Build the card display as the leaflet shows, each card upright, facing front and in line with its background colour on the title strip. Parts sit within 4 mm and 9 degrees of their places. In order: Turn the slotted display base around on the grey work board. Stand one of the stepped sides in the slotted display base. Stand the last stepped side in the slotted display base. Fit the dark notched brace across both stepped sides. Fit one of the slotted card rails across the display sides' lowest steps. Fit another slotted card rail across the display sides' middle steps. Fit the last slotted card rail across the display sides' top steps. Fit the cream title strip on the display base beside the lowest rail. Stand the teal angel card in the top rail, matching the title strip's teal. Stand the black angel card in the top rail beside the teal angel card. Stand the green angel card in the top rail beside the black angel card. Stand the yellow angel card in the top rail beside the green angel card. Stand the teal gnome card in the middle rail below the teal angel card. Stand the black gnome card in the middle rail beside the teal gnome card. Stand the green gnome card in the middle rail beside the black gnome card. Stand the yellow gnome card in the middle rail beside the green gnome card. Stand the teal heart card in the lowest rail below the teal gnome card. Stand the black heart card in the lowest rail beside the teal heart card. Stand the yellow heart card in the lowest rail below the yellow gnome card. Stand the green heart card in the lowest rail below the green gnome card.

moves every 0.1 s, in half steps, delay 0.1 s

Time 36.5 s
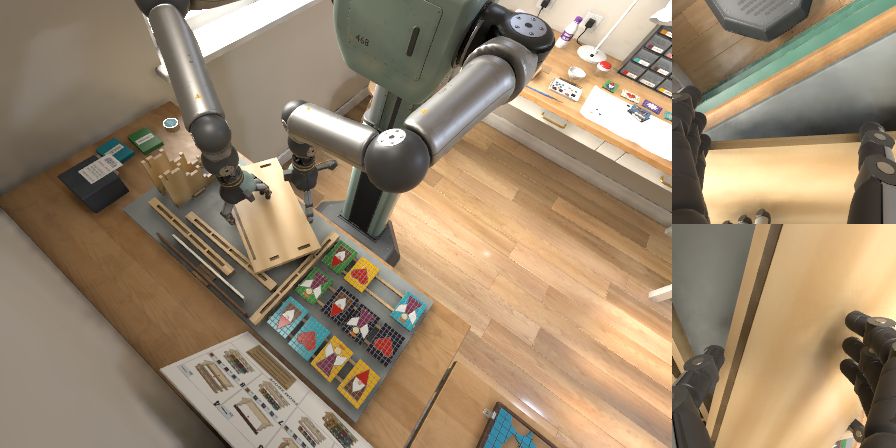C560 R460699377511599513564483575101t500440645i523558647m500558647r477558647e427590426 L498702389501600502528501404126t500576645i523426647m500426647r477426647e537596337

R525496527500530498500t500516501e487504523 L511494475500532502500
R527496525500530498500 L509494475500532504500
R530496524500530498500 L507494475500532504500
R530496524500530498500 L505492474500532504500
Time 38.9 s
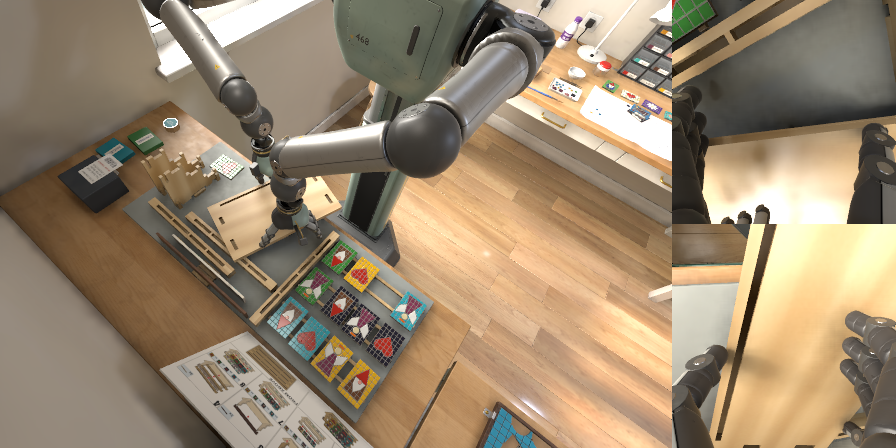C560 R478699393514598490579483441094t500447646i523558647m500558647r477558647e419602448 L490702357501600500405501467126t500579644i523426647m500426647r477426647e540580333

R514498500498532500500t500490499 L473500491500530500500t500497501r500499500e487514511
R514498500500532500500t500488499 L471498493500532500500
R514498498500532500500t500490499 L470498495502532500500
R514498498500532500500 L470498499500534502500e480508520
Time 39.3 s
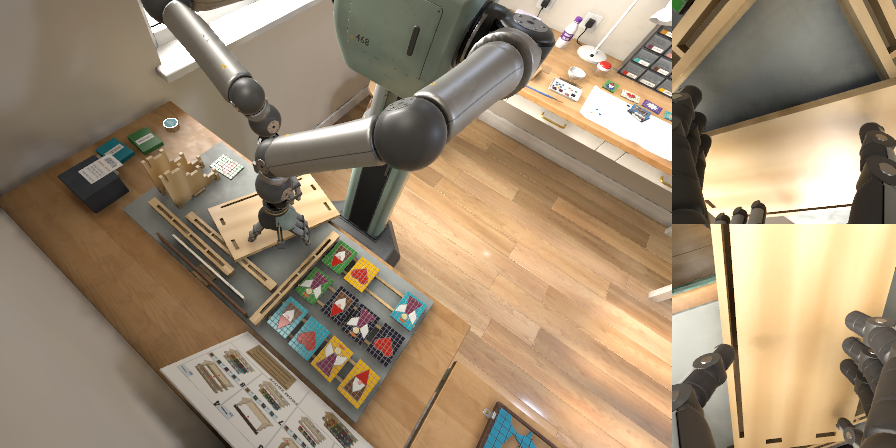C560 R480698392511598486562482423095t500446646i523558647m500558647r477558647e419603446 L483702356501600500400501491126t500576645i523426647m500426647r477426647e536581337

R512498497500532500500 L470498501500534502500e484516512
R513498495500532500500 L470498503500532500500e482522514
R513498495500534502500 L471498503500532500500e484524516
R511498493500534502500 L471498505500532500500e480522518
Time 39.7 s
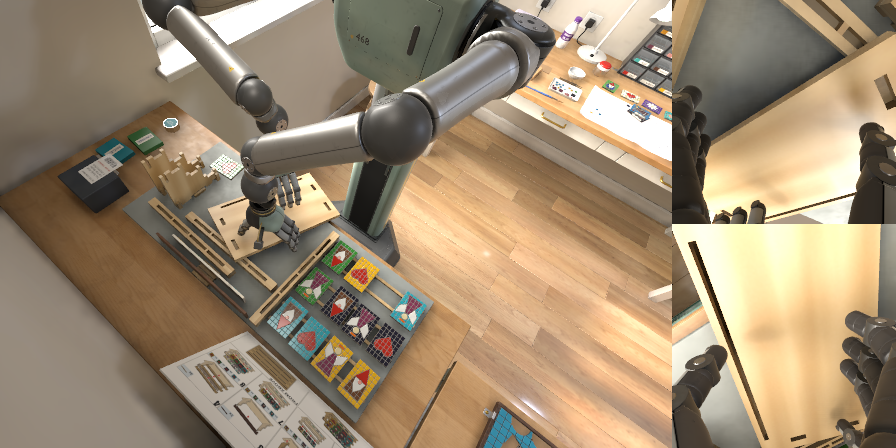C560 R483699392508598484541482411100t500441645i523558647m500558647r477558647e421605444 L475702355501600500401501516126t500576645i523426647m500426647r477426647e532584340

R513498491500532500500 L469500507500532502500e482522520
R511498493500532500500 L471500509500532502500e482524520
R511498493500532500500 L473498511500532500500e481518526
R509500493500532500500 L474498513500534500500e481520526
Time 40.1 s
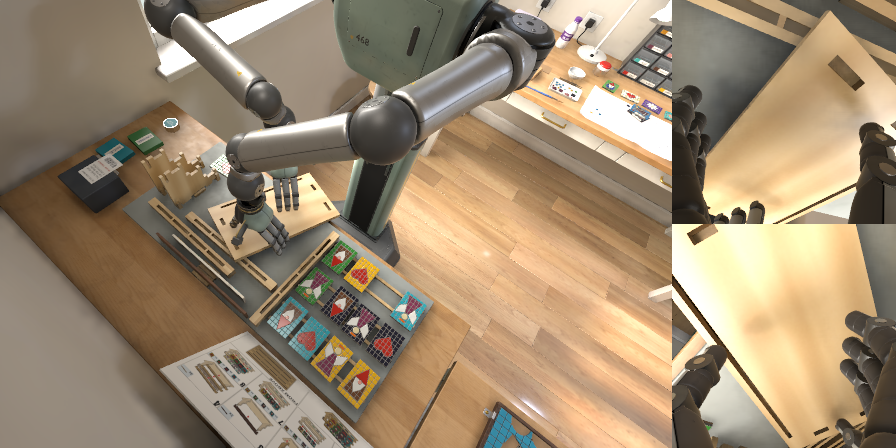C560 R484698390504598483517482403100t500441645i523558647m500558647r477558647e423606439 L468702357501600500409501540126t500576645i523426647m500426647r477426647e529588344

R509500491500532502500 L474498515500532502500e483522522
R509498489500530502500 L478500514500528502500e483518522
R509502491500526500500e511492473 L483502512500526500500e485522526
R507506493500522500500e509486475 L487506511500522500500e485522524
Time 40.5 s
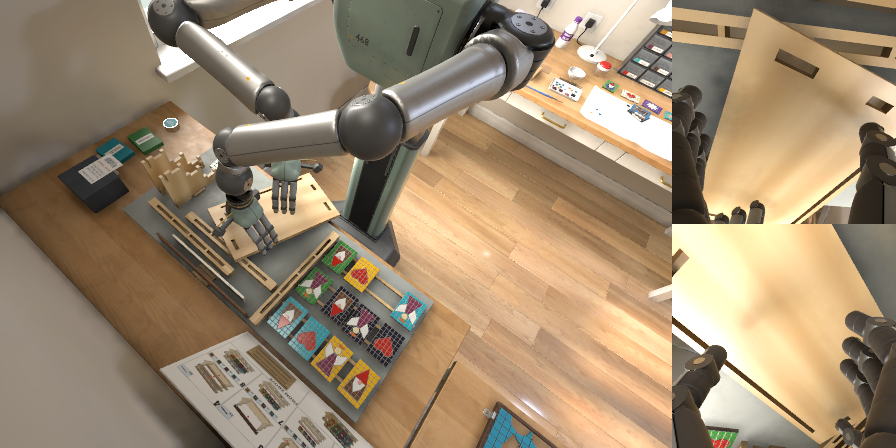C560 R486699388499598482493482402100t500441645i523558647m500558647r477558647e426608434 L462702360501600500421500561126t500576645i523426647m500426647r477426647e525592349

R505508494500516500500e508492483 L489510511500516500500e492520521
R504510496500512500500e507500489 L493510507500512502500e492520513
R504510498500508500500 L497510506500508502500e495516509
R504506500 Le495512506
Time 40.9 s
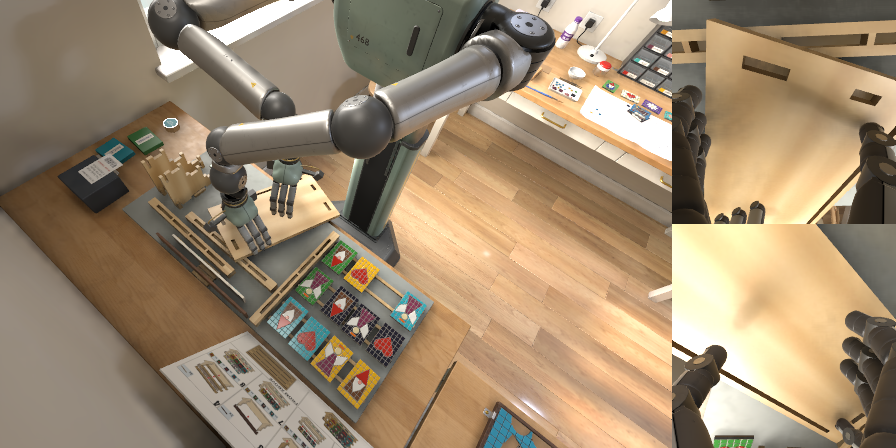C560 R486701386497598483480483404100t500441645i523558647m500558647r477558647e428606429 L459704362501600500430500571126t500576645i523426647m500426647r477426647e523596353

L504502502
L504502502500500500500
hold
Lm500502501
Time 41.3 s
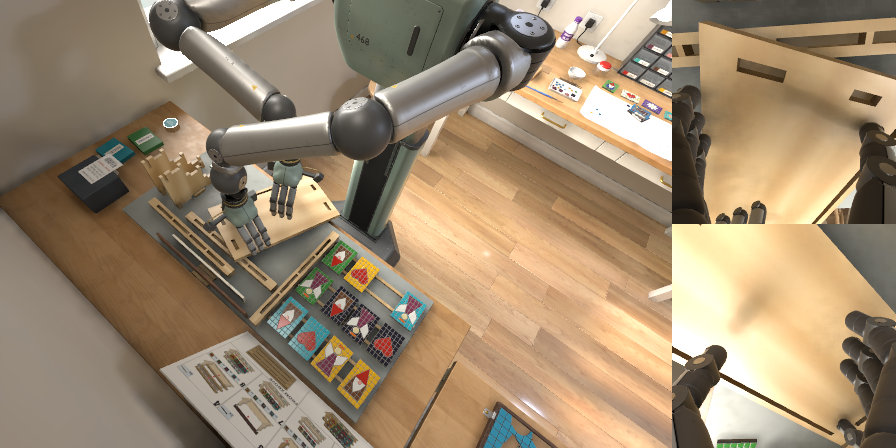C560 R487702386497598483479483404100t500441645i523558647m500558647r477558647e428607429 L458705362501600500431501572126t500576645i523425646m500425646r477426647e523597354

L504500500t500499500
R502496500500496502500 L504498500500496500500
R500492502502490504500 L506494499502490500500i500501501
R498488504502482504500 L508490497502484500500m500503501
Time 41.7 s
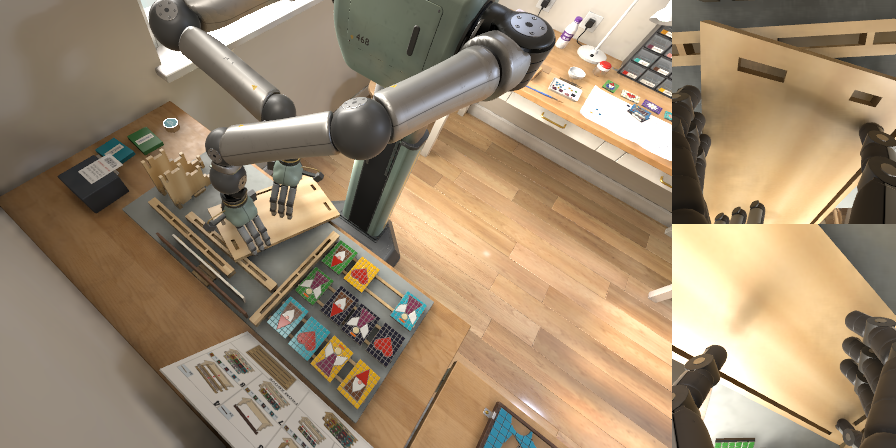C560 R486701386496598483481482403100t500441645i523558647m500558647r477558647e428606429 L458705362501600500430501571126t500576645i523425646m500425646r477426647e523597354

R497484506499476506500t500502500i500499500m500499500r500499500 L513484495502480500500t500498499i500502500r500501499
R493482507499472508500t500506500i500495500m500495500r500495500 L516480498504474498500t500495500i500506500m500505500r500505500
R489482509501468508500t500509500i500492500m500492500r500492500 L519478496504470498500t500492500i500508500m500507500r500508500
R487486511501464508500t500511500i500490500m500490500r500490500 L523484495504468498500t500491500i500510499m500509499r500510500
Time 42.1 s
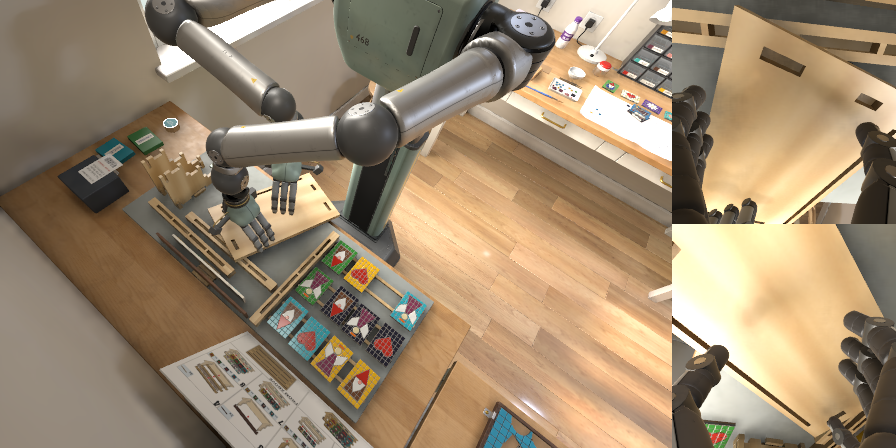C560 R484698388495598482500482402094t500443645i523555647m500555647r477555647e427604429 L461702361501600503418499558124t500572645i523430647m500430647r477430647e525596350

R486494513501464508500i500489500m500489500r500489500 L527490495504468498500t500490499i500510499m500510499r500510499
R484498512501466510500t500506500i500495500m500495500r500495500 L529496497504468498500t500492499i500510499m500510499r500510499
R483502512501466510500t500505500i500495500m500495500r500495500 L530498497504468498500t500493500i500510500m500510500r500510500
R483504512501464508500t500501500i500497500m500497500r500497500e487492523 L532500498504468498500t500494500i500511500m500510500r500511500
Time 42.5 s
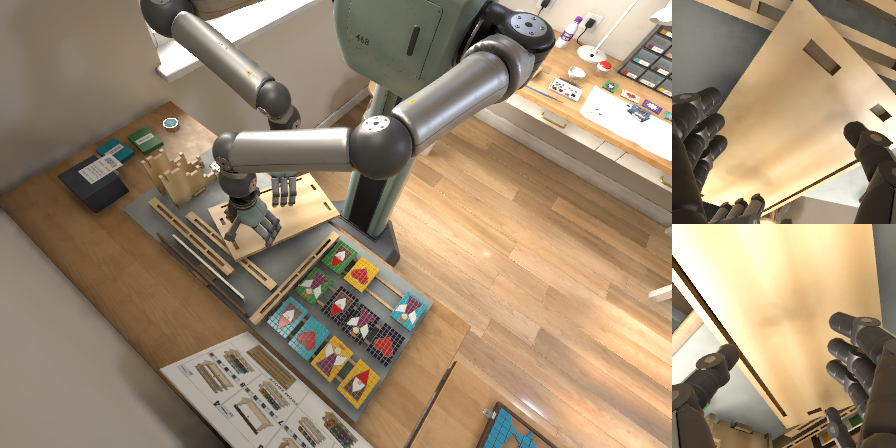C560 R481697390493598481528484405076t500452645i523545647m500545647r477545647e425601433 L466700360501600506407499536100t500561645i523443646m500443646r477443646e530597344

R480504514501464508500t500496500i500499500m500499500r500499500e487490525 L532500498504468500500t500493500i500511500m500511500r500511500
R480504514499464508500t500499500i500499500m500499500r500499500e489490527 L532500498504468500500t500492500i500505500m500505500r500505500
R480504514499466508500t500503500e488496531 L534502498504468498500t500492500i500505500m500505500r500505500
R480502514501466510500t500511499i500495500m500495500r500495500 L534500498506468499500t500491500i500504500m500504500r500504500
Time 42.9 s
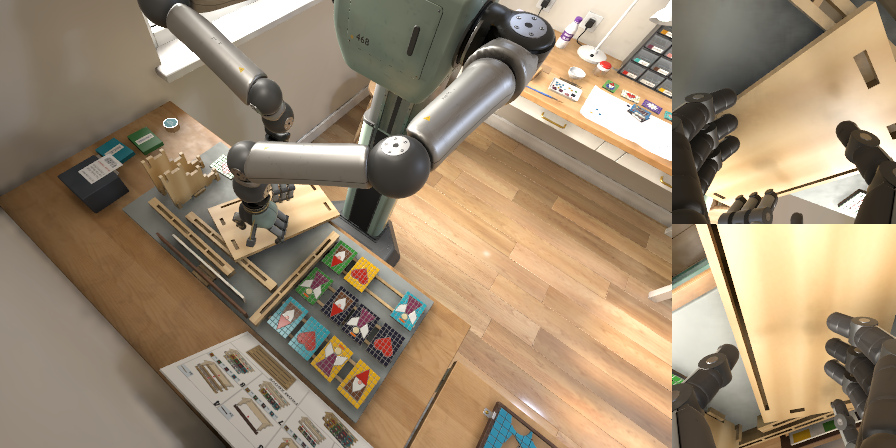C560 R476699393493598480554487417074t500451645i523543647m500543647r477543647e422599438 L472700360499600509401498512083t500554645i523453646m500453646r477453646e538599337

R480504516501464510500t500501500i500499500m500499500r500499500 L534500498506468499500t500498500i500503500m500503500r500503500
R478504514501464508500t500501500 L534500498504468498500t500486500i500510500m500510500r500510500
R481504512501464508500t500498500i500502500m500502500r500502500 L532502500504468498500t500500499i500501500m500501500r500501500
R481504512499464508500 L532500500504468498500t500498500
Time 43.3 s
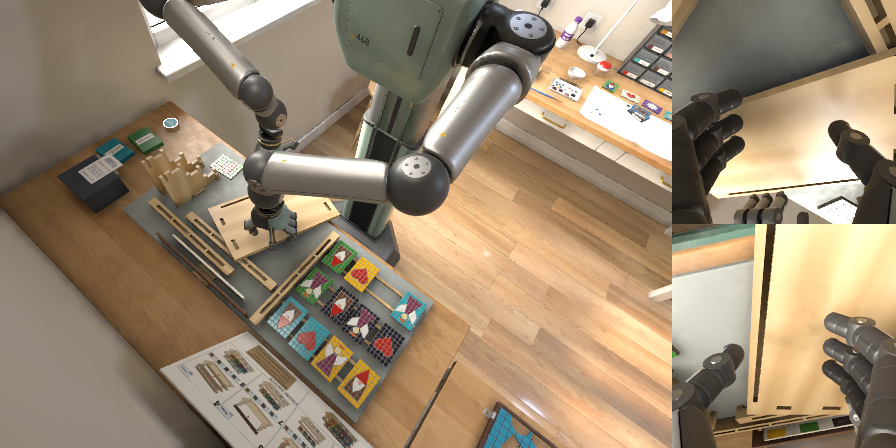C560 R471700396492597478575492434068t500456645i523542647m500542647r477542647e419599445 L479701359498599513401499487068t500545645i523460646m500459647r477460646e546602331

R483504512499466508500 L532500500504468498500t500501500m500497500
R484504512501464510500 L528500499504468498500t500499500
R485502510501464510500e491490523 L527500497504468498500
R487502509501464508500e493490523 L524500499504468498500
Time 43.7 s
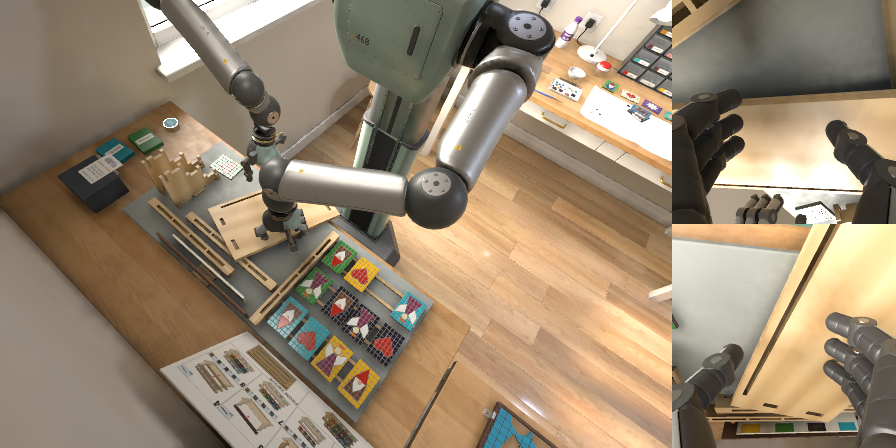C560 R466701398491597476590497457070t500455645i523542647m500542647r477542647e417598452 L485701359495599515407501463071t500546645i523458646m500457647r477457646e553605327

R489502509499464508500e495494526 L522500501504468498500
R491502509499464508500 L518500500504468500500
R493500505501464508500 L514500500504468500500
R498498504501464510500 L510500499504468498500
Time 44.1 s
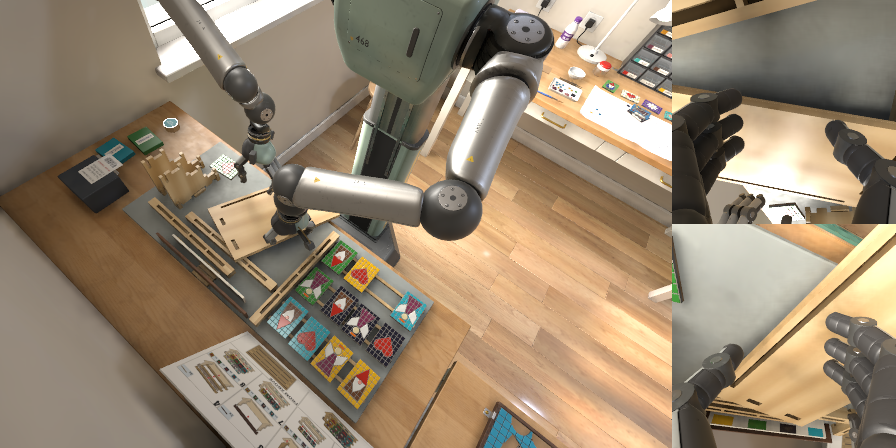C560 R463702400492596474599503483070t500455645i523542647m500542647r477542647e416597458 L489702359492598517419503442070t500545645i523457646m500457647r477457646e560608324

R500500504501464510500 L508500499506468499500
R502500502499466508500 L506498501506468499500
R502498500499466508500 L504498500504468498500
R502498502501466508500e500492502 L502498502502468500500
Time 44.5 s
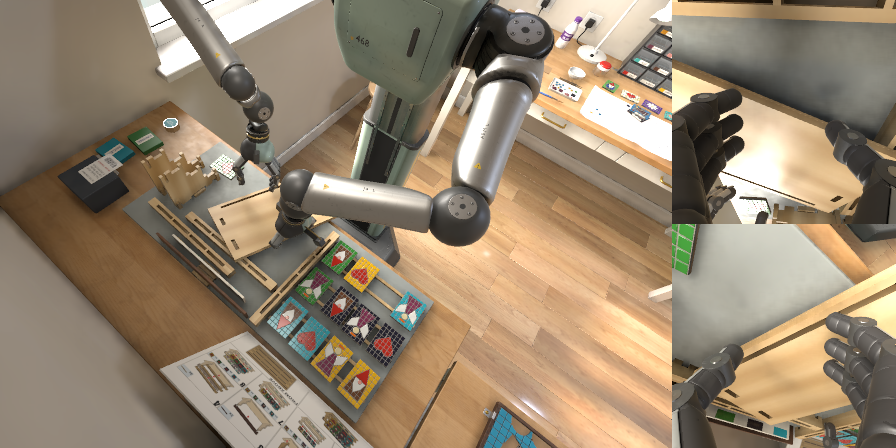C560 R463702400493596472599510510070t500455645i523542647m500542647r477542647e415596460 L490702358489598518436507424070t500545645i523457646m500457647r477457646e565611323

R502498502501464508500 L502498500504468500500
R504498500501464508500 L504500500504468498500
R504498498501464510500 L504500500504468498500
R504498498499464510500 L502498502504468498500
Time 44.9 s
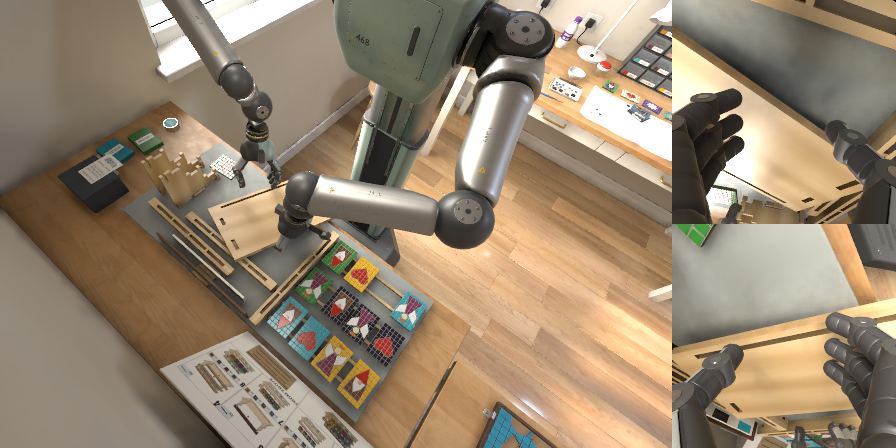C560 R463702400495596471592516536070t500455645i523542647m500542647r477542647e415595462 L490702359485597518457510410070t500545645i523457646m500457647r477457646e568613323

R504500498499464508500 L500498502504468498500
R504500500501464508500e498510514 L500498504504468500500
R502498500501466508500 L502498504504468500500
R504498498499466508500 L502498502504468498500
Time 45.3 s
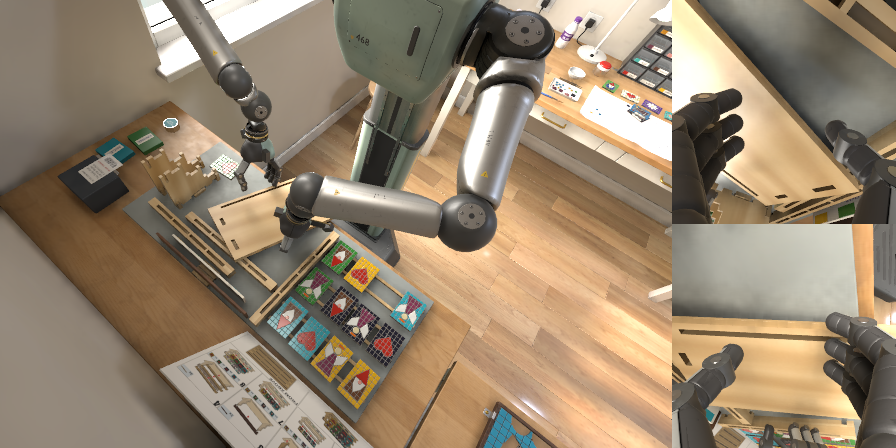C560 R463702400496595470577522560070t500455645i523542647m500542647r477542647e415596463 L489702359481597517480513403070t500545645i523457646m500457647r477457646e570615323

R506498497499464510500 L500500504504468498500
R506498499501464510500 L498500504504468500500
R506498499501466508500 L500498504504468500500
R506498497501466508500 L500498504504468498500
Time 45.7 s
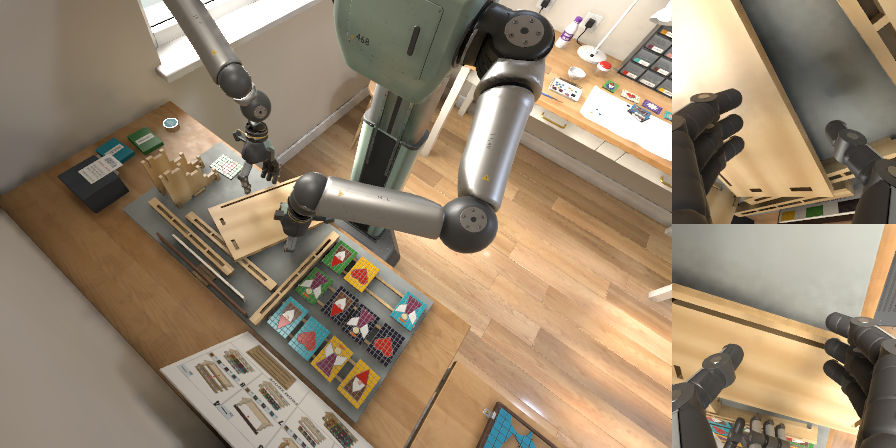C560 R464702399498595470556526578070t500455645i523542647m500542647r477542647e415596464 L489702359478596515505517401070t500545645i523457646m500457647r477457646e572618323

R506498497499464508500 L497498506504468498500
R506498497499464508500 L497498506504468500500
R506498497501464508500e502492486 L497498506504468500500
R508498497501464508500 L497498506504468498500
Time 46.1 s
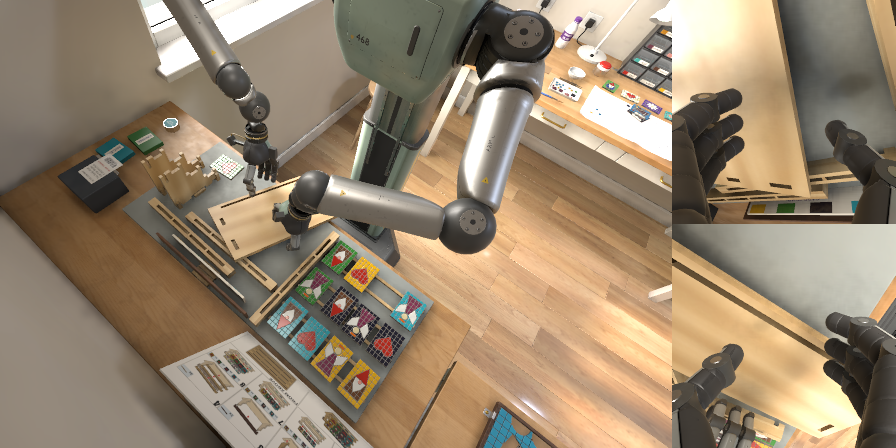C560 R465702398500595469531529590070t500455645i523542647m500542647r477542647e415595464 L488702360475596513529520406070t500545645i523457646m500457647r477457646e573620324

R509500495499466510500 L497498506504468498500
R509500495499466510500e500510498 L497498506504468498500
R506498497501464508500e502510500 L497498508504468500500
R506498497501464508500 L495498506504468500500
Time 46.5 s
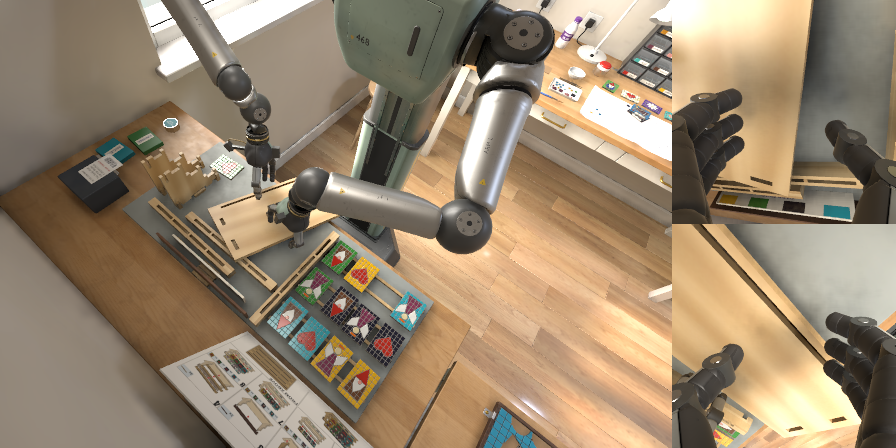C560 R466702397502595470504530595070t500455645i523542647m500542647r477543647e415595462 L486701361474596510551522417070t500545645i523457646m500457647r477457646e572623325

R508498497501466508500 L495500506504468498500
R510498497501466508500 L497500506504468498500
R509498495501464508500 L497498506504468498500
R509498495499464510500 L495498507504468500500e489502505
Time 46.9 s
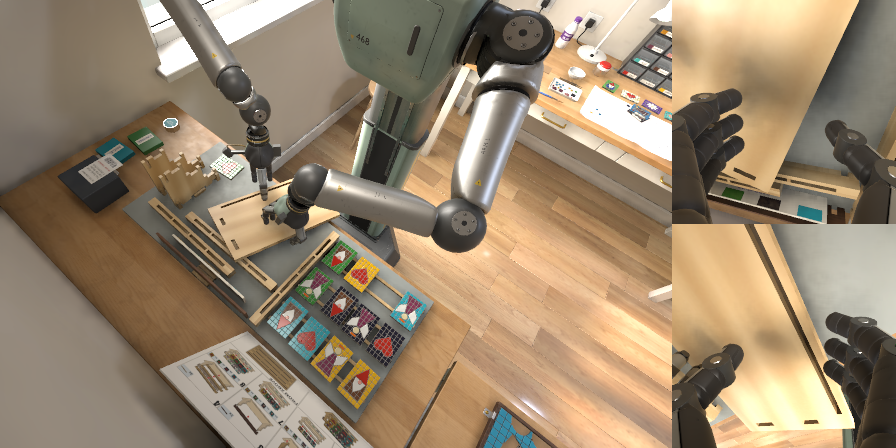C560 R468702396504596471476529593070t500455645i523542647m500542647r477543647e415595460 L485702362473596506570524433070t500545645i523457646m500457647r477457646e571625327

R509498495499466508500 L495498507504470500500
R508498497501470508500 L495498506504472498500
R506498497501474506500 L497498506504476498500e486496502
R506500497500480504500 L500498504502484500500e488486497
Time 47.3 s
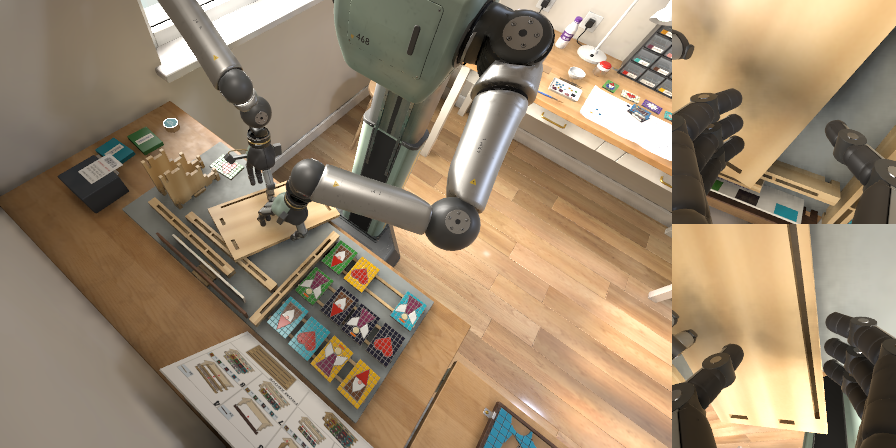C560 R469702395505596473452526584070t500455645i523542647m500542647r477542647e416594457 L484702364473596504584526451070t500545645i523457646m500457647r477457646e569626328

R504500498500488504500 L500498502500490500500
R504498500500494502500 L500498502500494500500
hold
hold
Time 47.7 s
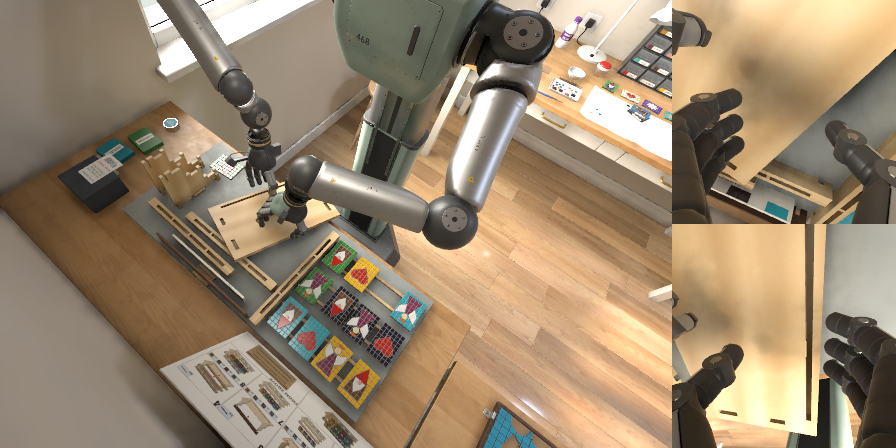C560 R469702395505596473445525580070t500455645i523542647m500542647r477543647e416594455 L483702364472596502587526457070t500545645i523457646m500457647r477457646e567624328

R502506500 L504504500
R502514500 L504512500
R502522502 L504520498
R502526500500500498500 L506524501500500498500e498504502
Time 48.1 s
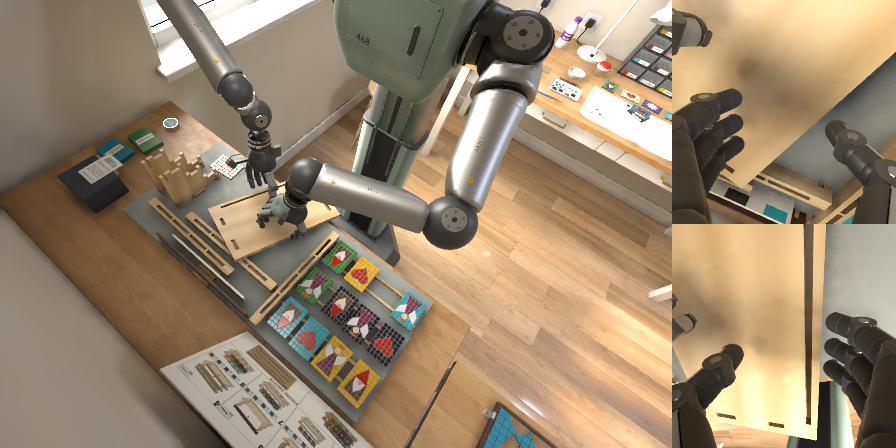C560 R469704395505596473445525580070t500455645i523542647m500542647r477542647e416595455 L483703364472596502587526457070t500545645i523457646m500457647r477457646e568625328

R502522500 L506522501
R502516500 L502514500
R504506496 L502506504498502500500
R507500495 L499500508
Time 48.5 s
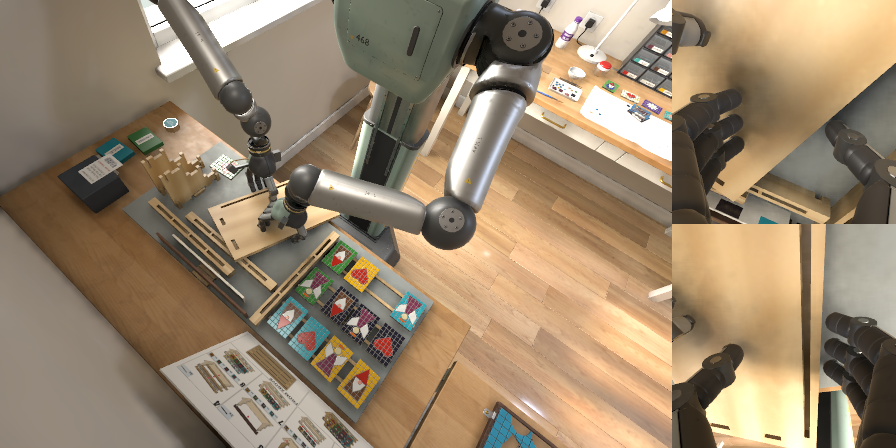C560 R469709394506596473445526580070t500455645i523542647m500542647r477543647e416598455 L483708364474596502587525457070t500545645i523457646m500457647r477457646e568626328

R507498495 L497498510500500500500
R507498495500502500500 L497498510
R509498493 L497498510
R509498491 L497498510
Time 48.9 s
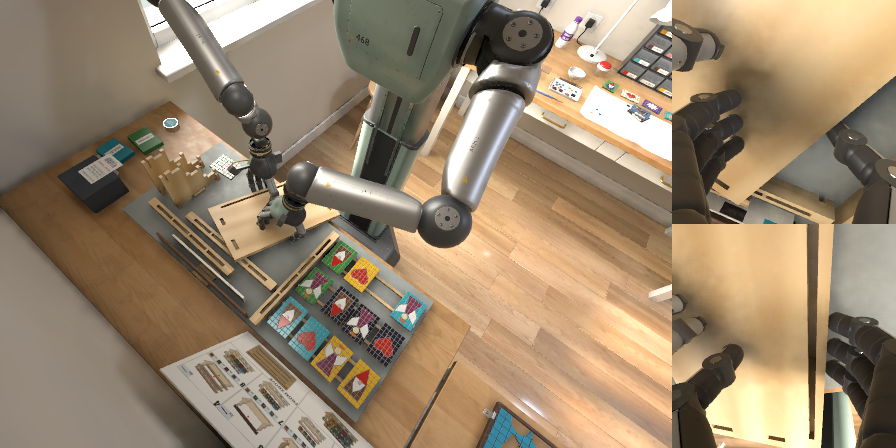C560 R470709393506596473446526580071t500455645i523544647m500544647r477544647e417598453 L482708365474596502587524457071t500546645i523457646m500457647r477457646e566626329

R509498493 Lt500497500
Ri500497500m500497500r500497500 L499500508
Ri500496500m500496500r500496500 Lt500494500
Ri500495500m500495500r500495500 Lt500493500
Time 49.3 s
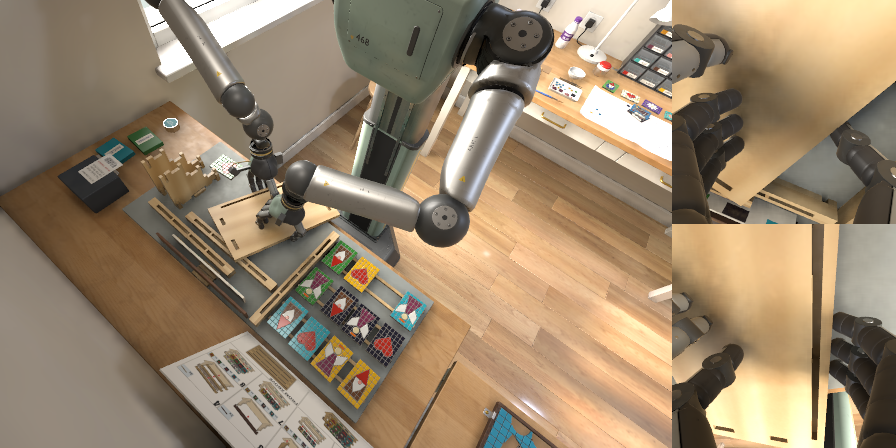C560 R471709393506596474446525580073t500455645i523546647m500546647r477546647e417598452 L482708366474597501587524456074t500549645i523457646m500457647r477457646e565626330

Rm500494500r500494500 L501498506t500492500
Ri500494500
Rm500493500r500493500 Lt500491500
Ri500493500r500493500 Lt500490500
Ri500493500m500493500r500492500
R507494495i500493500m500492500e501494494 L501496506t500489500
R507488495i500492500r500492500 L499490506t500489500
R507482493500500498500 L499484506504498500500t500489500
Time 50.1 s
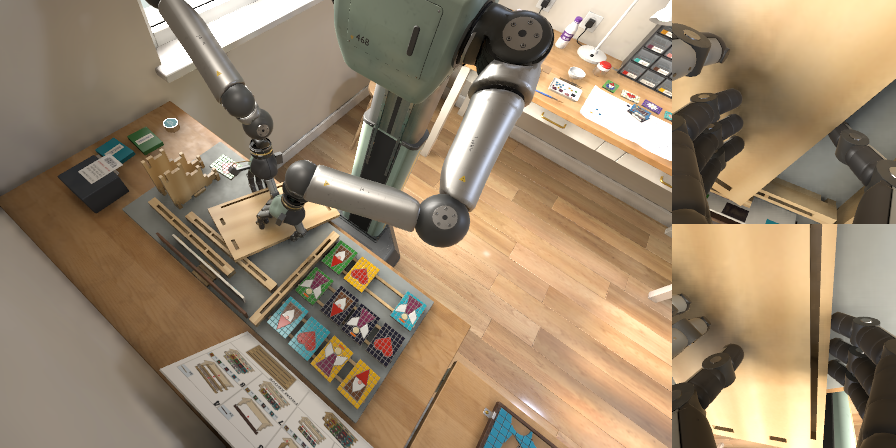C560 R470708393506596474446525580071t500456645i523545647m500545647r477545647e417598452 L482708366474597501587524456072t500547645i523457646m500457647r477457646e565626330

R505476493502500496500m500492500r500492500 L499480508506498499500t500488500
R505472493503500494500 L497478508508500497500e486482496
R505470491505500493500i500492499m500492499r500492499 L495476506509500495500t500487499e483474494
R505472491507500493500 L495478506509498495500e482476496
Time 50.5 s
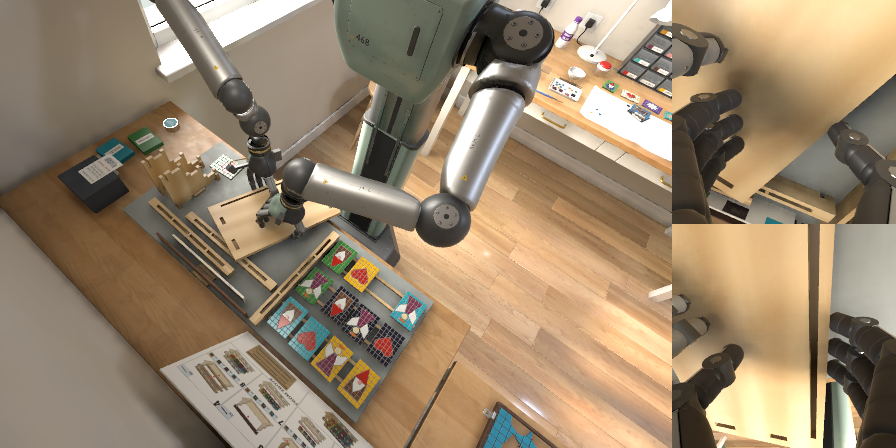C560 R471705393509597477447524581071t500455645i523544647m500544647r477544647e417595452 L482704365477597505587523457072t500547645i523457646m500457647r477457646e564624329

R505478491505500494500r500492499 L495482506509498495500t500487499e484478496
R505484491502500496500 Lt500486499
L497490510504500500500
hold
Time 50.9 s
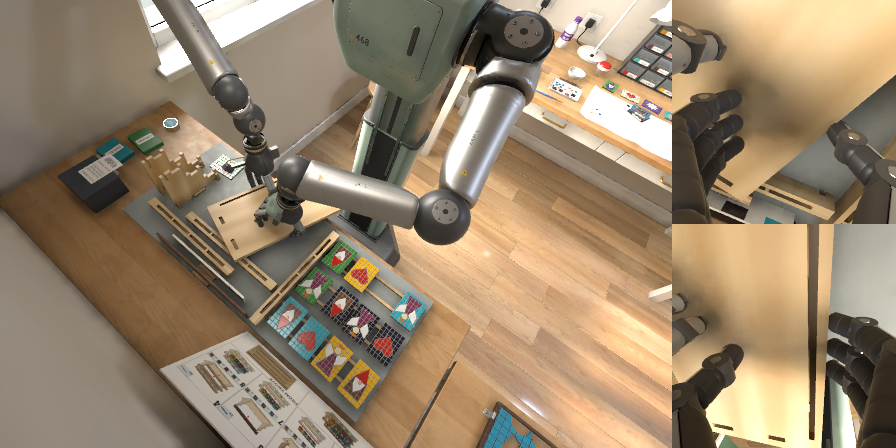C560 R470702393512598481448522582070t500455645i523543646m500543646r477543646e417592451 L482702365480598508588522458071t500546645i523457646m500457647r477457646e562620328

Ri500493500 Lt500486499
L495494509
R509494493498506500500m500493500r500492500 L491494507502504502500t500485499
R511494495498512500500 L487492507502512502500
R514492498496520500500 L483490508502520500500
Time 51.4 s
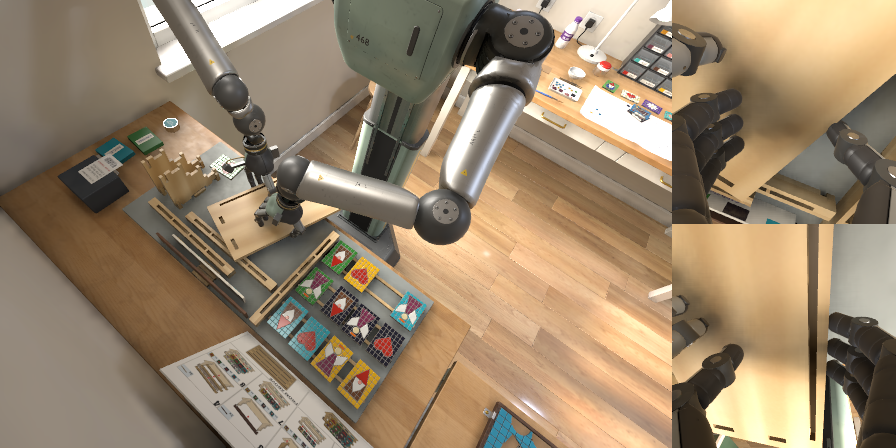C560 R470702393511598481449522583070t500455645i523543647m500543646r477543646e417592451 L482702365480598509587522456071t500546645i523457646m500457647r477457646e562620328

R516492498496528500500 L479490510502526500500
R518494498498534500500m500492500 L475492509502530502500
R521494496498536500500 L473492509502534502500t500485498
R521494494498538500500 L473494511502538502500
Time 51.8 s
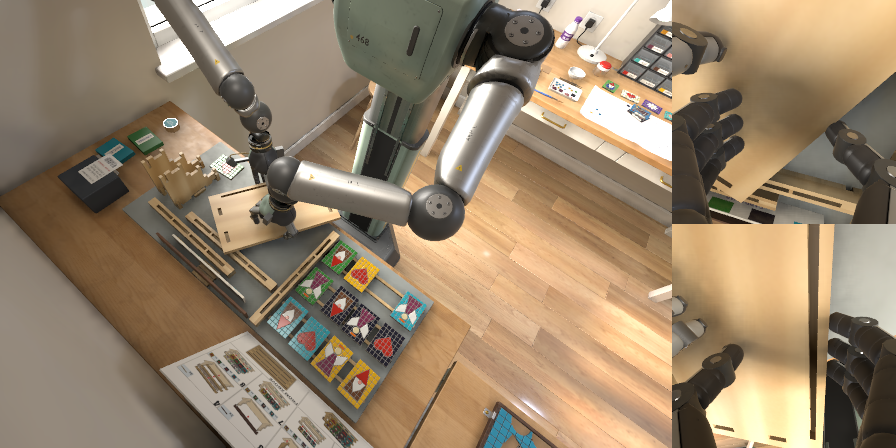C560 R472702394508598479466522591071t500455645i523543647m500543647r477544647e417594450 L478702365482598513577522441070t500545645i523457646m500457647r477457646e558618329

R519492494496538500500 L472494513502538500500
R517492492496538500500e509500471 L474494517502536500500
R519494492498538500500e513502461 L476494519502536502500
R519494490498538502500 L475496521502538502500
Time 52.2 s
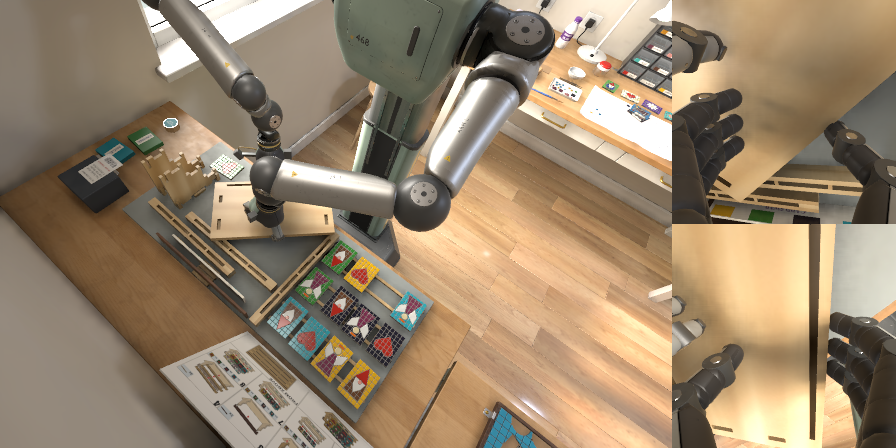C560 R475702395502597478492522597071t500455645i523544647m500544647r477544647e418596446 L473701365487598517558521421069t500544645i523457646m500457647r477457646e551614332

R517494488498538502500m500491499r500491499 L478494520502536500500
R516492486496540502500i500492499 L479494522502538500500
R516492484496540502500 L479496524502538500500t500487499
R514494483498538502500i500492499 L481496526502536500500
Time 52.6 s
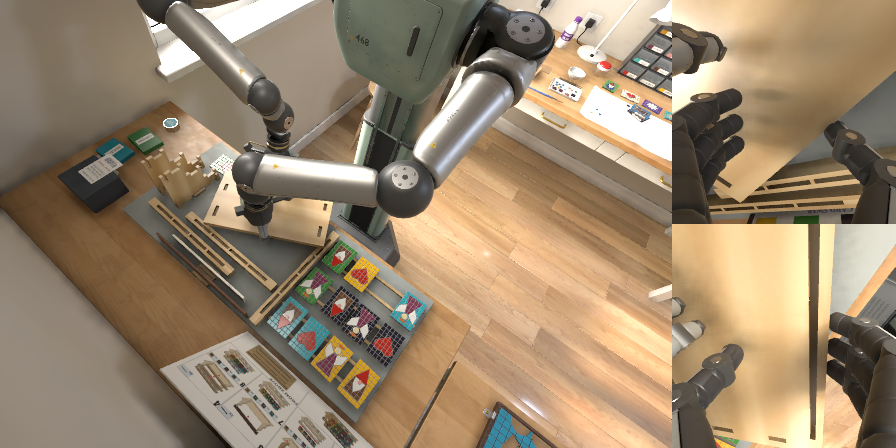C560 R479702395496598478520522595071t500455645i523543647m500543647r477544647e422598438 L467701367492598520533521408069t500544645i523457646m500457647r477457646e542611336

R512494483498538502500r500490500 L485496526502536500500
R510494481498536502500 L487496527502534500500e460480534
R510494481498534502500i500492500 L489496527502532500500t500487499e460474534
R506498483498528502500 L493500525502526500500e469478529
